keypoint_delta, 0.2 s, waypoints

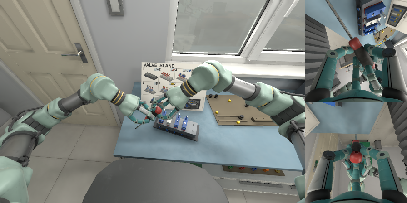R 24 396 325, -63 77 1, -41 -32 -86, 22, tips 0 -19 146, 17 10 145, -17 10 145. L -15 431 316, 71 70 -5, 8 -1 100, 28, tips 0 31 147, 13 -8 146, -17 -11 145. Base. Head 5 46. Camera 1395, 0 72 69, 100 0 0

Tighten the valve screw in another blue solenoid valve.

R500500500494495487506505513t500516492i482490490m518489490 L500499500498501486501501515t500490497i495508496m501505499 B500501500 E496500
